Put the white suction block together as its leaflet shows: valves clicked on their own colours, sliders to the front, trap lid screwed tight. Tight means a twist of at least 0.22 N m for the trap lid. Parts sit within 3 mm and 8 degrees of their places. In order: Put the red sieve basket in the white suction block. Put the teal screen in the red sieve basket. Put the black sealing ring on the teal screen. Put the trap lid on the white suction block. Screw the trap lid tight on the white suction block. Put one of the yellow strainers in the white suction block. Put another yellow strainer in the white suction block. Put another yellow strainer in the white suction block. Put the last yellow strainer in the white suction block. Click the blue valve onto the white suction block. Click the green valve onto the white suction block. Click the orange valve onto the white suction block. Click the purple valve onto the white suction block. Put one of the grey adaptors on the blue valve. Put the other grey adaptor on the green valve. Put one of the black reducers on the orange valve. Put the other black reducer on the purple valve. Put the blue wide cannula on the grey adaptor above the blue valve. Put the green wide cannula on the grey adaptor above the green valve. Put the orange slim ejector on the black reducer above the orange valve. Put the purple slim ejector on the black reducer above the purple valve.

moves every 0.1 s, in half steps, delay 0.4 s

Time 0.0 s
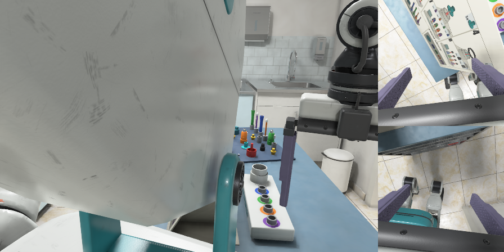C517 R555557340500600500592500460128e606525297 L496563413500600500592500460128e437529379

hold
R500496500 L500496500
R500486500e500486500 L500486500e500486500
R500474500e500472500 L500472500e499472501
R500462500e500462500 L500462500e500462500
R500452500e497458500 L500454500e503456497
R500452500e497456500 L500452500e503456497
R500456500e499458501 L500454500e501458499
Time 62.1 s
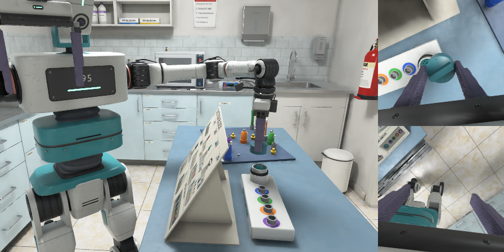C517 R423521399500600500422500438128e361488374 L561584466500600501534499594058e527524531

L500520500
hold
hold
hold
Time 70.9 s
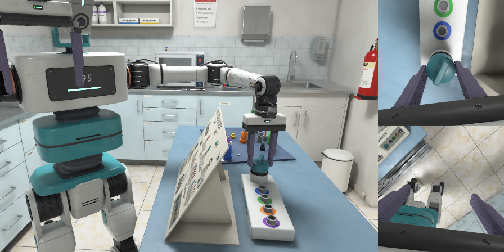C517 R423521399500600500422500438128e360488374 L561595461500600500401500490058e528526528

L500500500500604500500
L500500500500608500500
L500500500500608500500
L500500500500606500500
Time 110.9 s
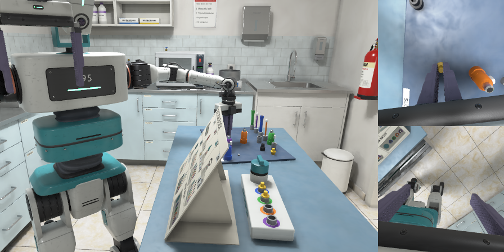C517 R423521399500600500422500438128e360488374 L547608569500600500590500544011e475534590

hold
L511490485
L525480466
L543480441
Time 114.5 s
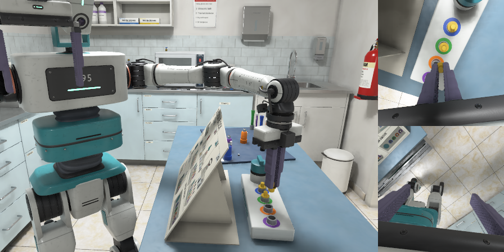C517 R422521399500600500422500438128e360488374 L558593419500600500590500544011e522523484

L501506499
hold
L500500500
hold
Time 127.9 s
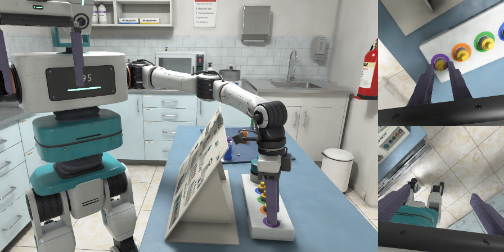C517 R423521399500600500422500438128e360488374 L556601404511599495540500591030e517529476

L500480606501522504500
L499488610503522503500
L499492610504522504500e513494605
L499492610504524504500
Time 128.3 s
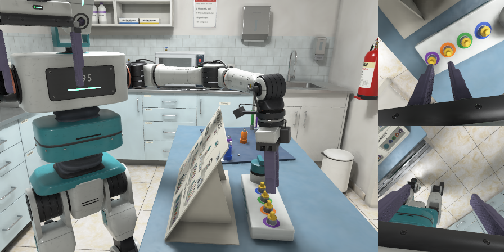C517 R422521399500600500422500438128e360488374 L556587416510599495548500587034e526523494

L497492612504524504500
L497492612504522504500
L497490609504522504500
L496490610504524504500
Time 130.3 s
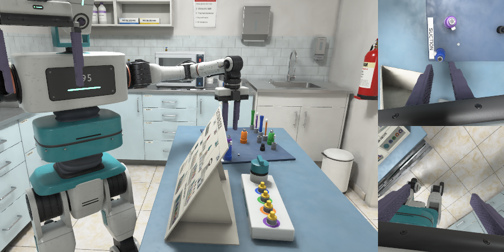C517 R422521399500600500422500438128e360488374 L542586521500600499596500529034e496531580

hold
hold
L499514499
L499530499
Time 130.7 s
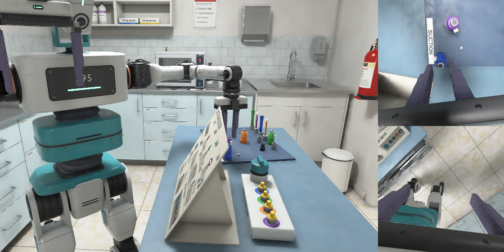C517 R423521399500600500422500438128e360488374 L542593521500600500596500528034e496530580

L500534497e500504500
L500530497e500504500
L500520500e499502501
L500512500e499500501
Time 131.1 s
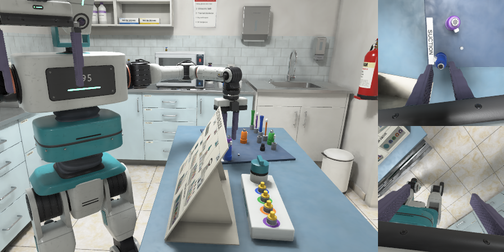C517 R423521399500600500422500438128e360488374 L542596521500600500596500529034e496530580

Le499500501
hold
hold
L500500500500500500466
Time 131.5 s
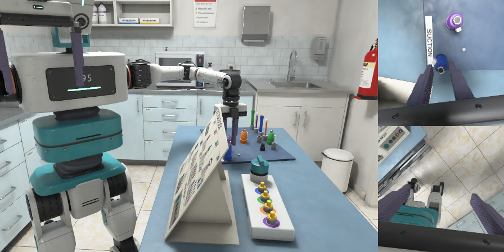C517 R423521399500600500422500438128e360488374 L542601521500600500596500529034e496530580

hold
hold
hold
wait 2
L500498500
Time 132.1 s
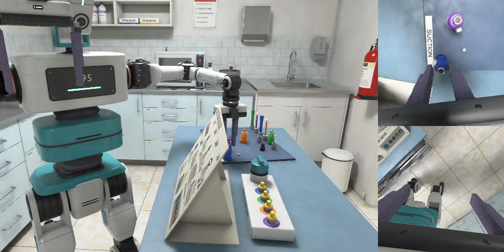C517 R423521399500600500422500438128e360488374 L542601521500600500596500529034e496530580

L500484500
L500468500
L500466500
L500470500
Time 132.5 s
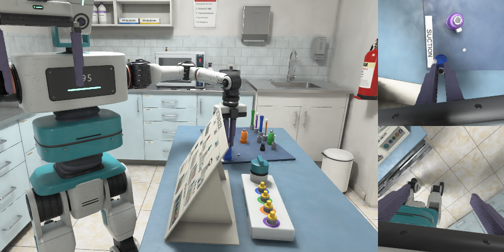C517 R423521399500600500422500438128e360488374 L542601521500600500596500529014e496530580

L500482500
hold
hold
hold
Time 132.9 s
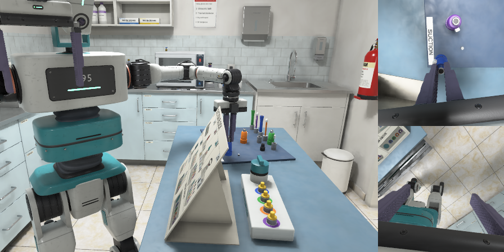C517 R423521399500600500422500438128e360488374 L542595521500600500596500529014e496530580

L500476500
L500450497e507508493
L502426487500498500500
L507414472500494500500
L511424447501490501500
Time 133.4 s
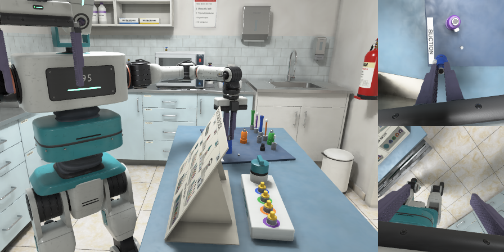C517 R423521399500600500422500438128e360488374 L542592521500600500596500529014e496530580

L517442421501484501500
L519466406501480499500
L520482397500480500500
L521488396500480500500
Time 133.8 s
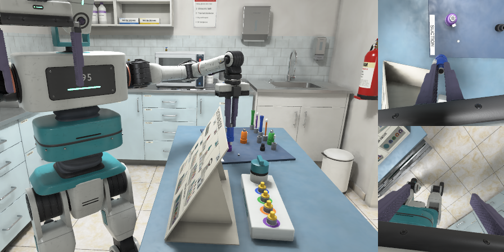C517 R422521399500600500422500438128e360487374 L544575514500600499594500533014e503529574

L523490395499478499500
L521492396499478499500
L521490396499480499500
L522490398499480499500
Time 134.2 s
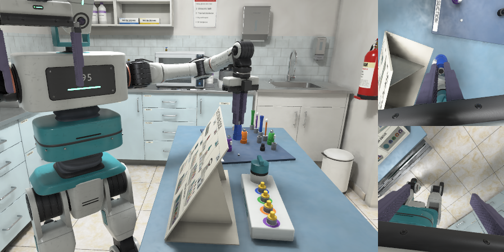C517 R423521399500600500422500438128e360487374 L548569493499600501588500547014e517524557

L522492398499478499500e522480406
L522496398499478499500e515482404
L521502402497480497500e509484407
L516516420499484496500
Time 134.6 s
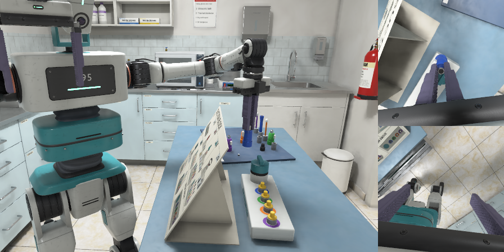C517 R423521399500600500422500438128e360487374 L553567470499600501579500561014e526521536

L514528444500490497500
L510536464499494499500
L507538478497496500500
L502540487
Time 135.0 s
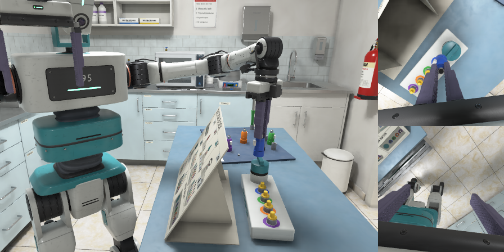C517 R423521399500600500422500438128e360488374 L557568449500600501569500572014e528517516

L502542493500498500500
L502544496
L501542499
L500540500499500499500
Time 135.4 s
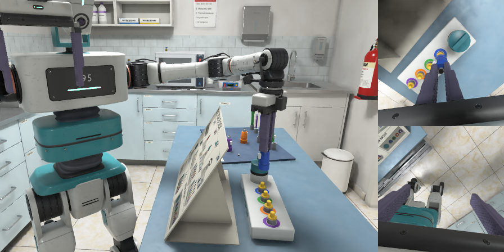C517 R423521399500600500422500438128e360488374 L559577443500600500567500574014e529520511

L501534501
L500520500
hold
hold
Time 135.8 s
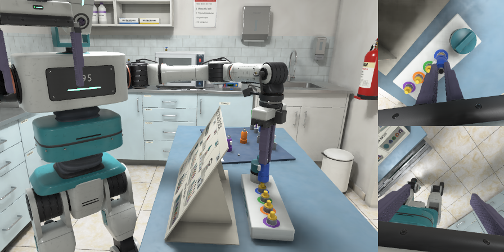C517 R423521399500600500422500438128e360488374 L559586443500600500566500575014e529524511

hold
L499502501
L499504501
L500506500
L500506500
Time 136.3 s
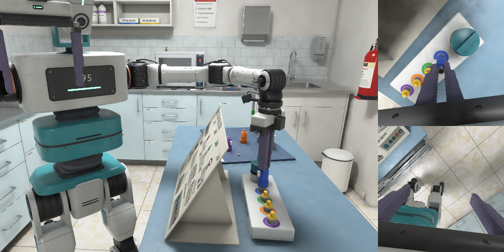C517 R423521399500600500422500438128e360488374 L559589443501600500566500575014e529525512

L500506500
L500506500
L501506501
hold
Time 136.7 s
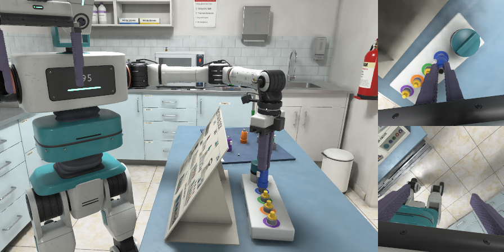C517 R423521399500600500422500438128e360488374 L559590443500600500566500575014e529525512

L500502500
hold
hold
L500508500
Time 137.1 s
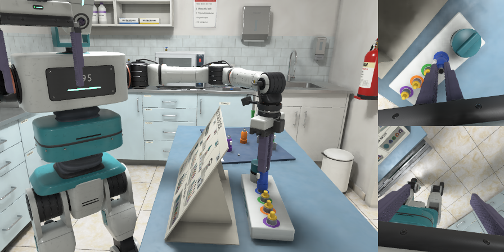C517 R423521399500600500422500438128e360488374 L559591443500600500566500575014e529526512

L500514500
L500518500
L499522499
L499524499
L500528500
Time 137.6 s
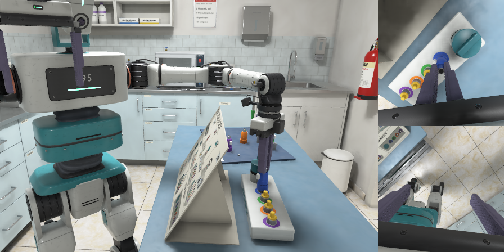C517 R422521399500600500422500438128e360488374 L559592443501600500566500575014e529526512

hold
L499520501
hold
hold
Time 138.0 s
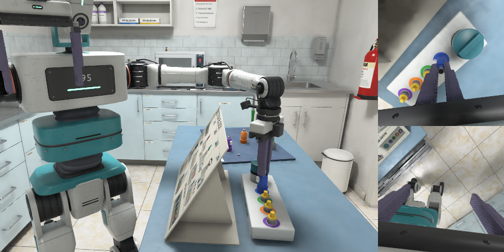C517 R422521399500600500422500438128e360488374 L559594443501600500566500575014e529527512

L499510501
L499502501
L497498500
L497496500
L497494500
hold
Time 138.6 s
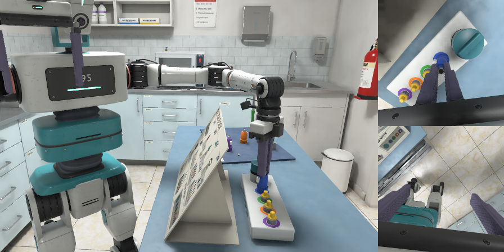C517 R423521399500600500422500438128e360488374 L559594443501600499566500575014e529527512

hold
L497494500501500501515
L497494500501500501510
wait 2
L500498500
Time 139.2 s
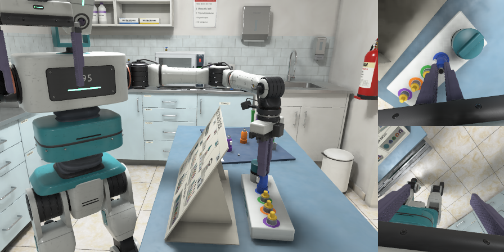C517 R423521399500600500422500438128e360488374 L559594443501600500566500575014e529527512

hold
L501488501
L501462504500498500500
L510448526499494499500
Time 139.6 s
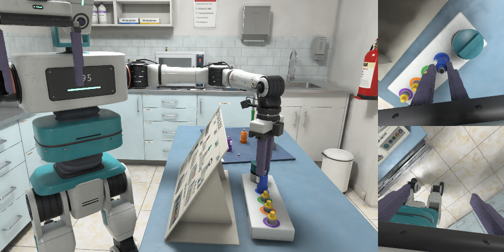C517 R422521399500600500422500438128e360487374 L558593443500600500566500575024e529527512

L522454562497486497500
L532472590497478497509
L537488599496476496500
L538500603496476496500
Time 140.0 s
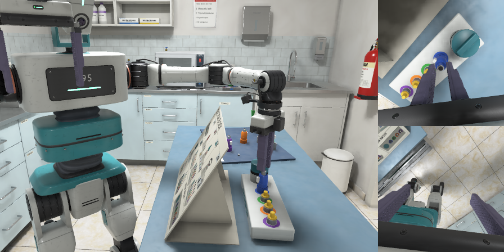C517 R422521399500600500422500438128e360488374 L559586445501600500565500576024e529524514

L538506603499476496500
L538506603499476496500
L538504603499476496500
L537504605499474496500
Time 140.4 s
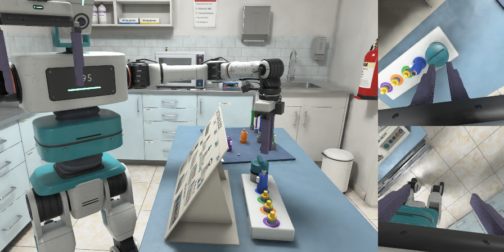C517 R423521399500600500422500438128e360488374 L567583466505600497551500586024e527524533

L537506605497474494500
L538506603499476493500
L540504605500476494500
L540504605500476494500
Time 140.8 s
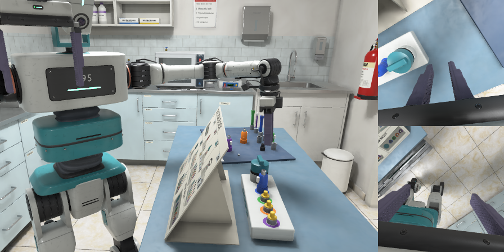C517 R423521399500600500422500438128e360488374 L575584489508600497534500594033e522526549

L537506605500476494500
L537506605500476494500
L540504605499476493500
L538504606502476493500
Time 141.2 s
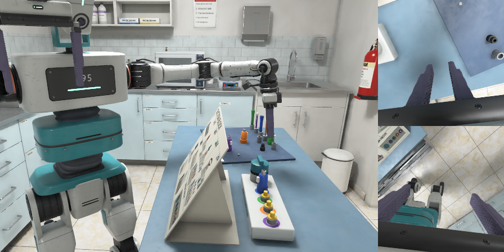C517 R423521399500600500422500438128e360488374 L583585512513599498516500599033e516526560

L538504606502474493500
L537506605502474493500e495504510
L537506605502476493500e500506503
L534508596502478493500
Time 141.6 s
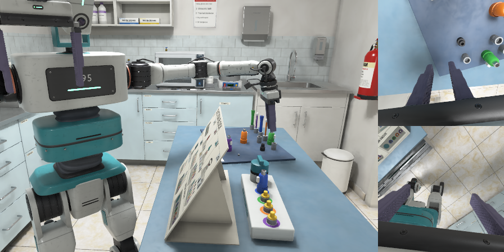C517 R423521399500600500422500438128e360488374 L592586535518598500497500600033e511526566

L531510580503482494500
L522518559502486496500
L514526533500492497500
L506524516501496499500
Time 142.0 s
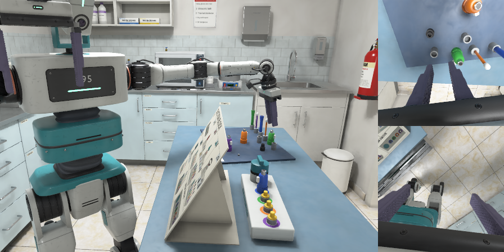C517 R423521399500600500422500438128e361488374 L599587558522597504479501598033e510527566

L503512506
hold
hold
L500514497
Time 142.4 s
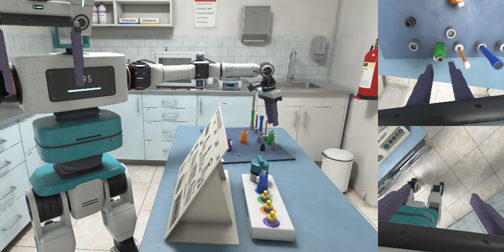C517 R423521399500600500422500438128e361488374 L603592567523597506472501596033e512527565

L500530494
L500534494
L500530497
L500520500
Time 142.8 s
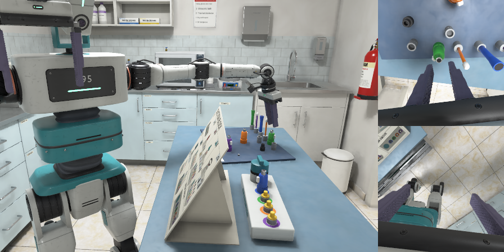C517 R422521399500600500422500438128e361488374 L603594567523597507472500596033e512527565

L500512500
hold
hold
hold
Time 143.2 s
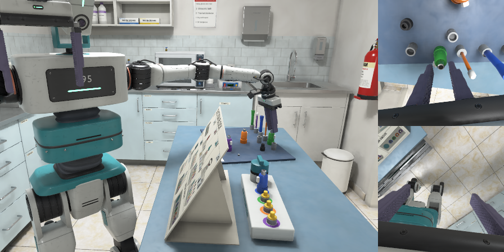C517 R423521399500600500422500438128e361488374 L603600567523597507472500596033e512528564

L500500500500500500467
hold
hold
hold
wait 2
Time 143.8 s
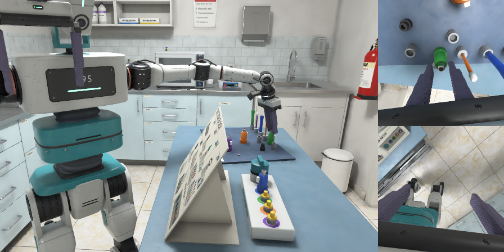C517 R423521399500600500422500438128e361488374 L603601566523597507472500596033e512528564

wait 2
L500492500
L500476500
L499466501
L499466501
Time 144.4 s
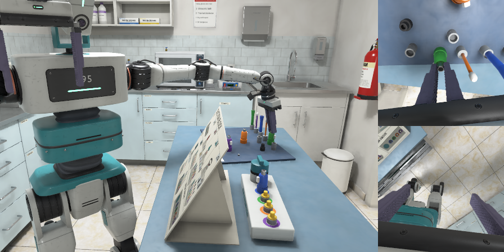C517 R423521399500600500422500438128e361488374 L603601566523597507472500596014e512528564

L500476500
L500490500
hold
hold
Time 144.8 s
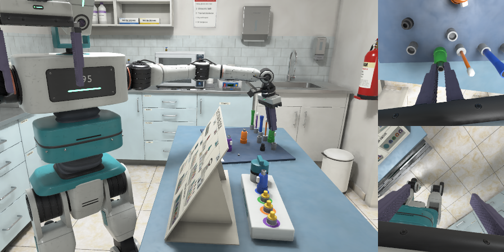C517 R423521399500600500422500438128e361488374 L602595567523597507472500596014e512527565

L496484487500506500500
L493470471500514500500
L485468451500524500500
L480472437500532500500
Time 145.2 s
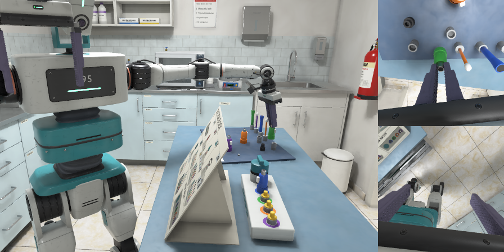C517 R423521399500600500422500438128e361488374 L602593567523597507472500596014e512527565

L479474430500536500500
L479476430499538501500
L477476428499538501500
L477476428499536501500
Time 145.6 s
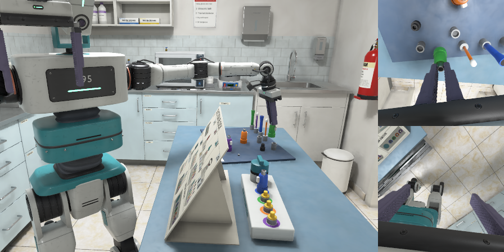C517 R423521399500600500422500438128e361488374 L600588559524597504485500599014e509526568

L477476428500536500500
L479478427500538500500
L476476427499538501500
L476476427499536501500
